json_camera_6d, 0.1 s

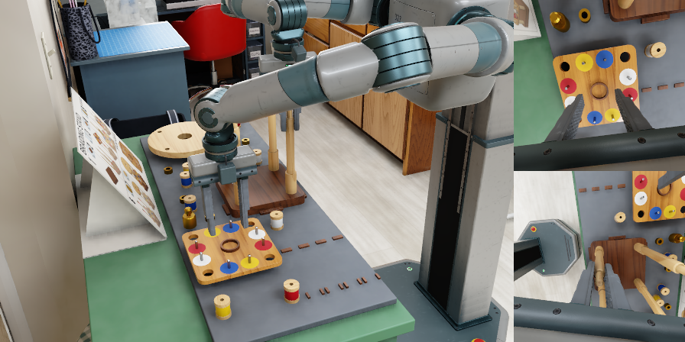R 77 -109 1292, 5 88 48, -100 8 -5, 19. L -60 113 1158, 5 88 48, 95 -19 25, 60. Base. Camera 749, -5 -88 -48
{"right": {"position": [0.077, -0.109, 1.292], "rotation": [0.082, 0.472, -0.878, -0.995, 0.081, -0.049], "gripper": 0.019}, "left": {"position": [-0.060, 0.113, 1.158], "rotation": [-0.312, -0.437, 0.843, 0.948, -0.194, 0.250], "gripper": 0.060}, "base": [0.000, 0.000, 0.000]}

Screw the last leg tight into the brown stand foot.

{"right": {"position": [0.078, -0.108, 1.292], "rotation": [-0.555, 0.422, -0.717, -0.830, -0.231, 0.507], "gripper": 0.000}, "left": {"position": [-0.060, 0.113, 1.157], "rotation": [-0.312, -0.437, 0.843, 0.948, -0.195, 0.250], "gripper": 0.060}, "base": [0.000, 0.000, 0.000]}
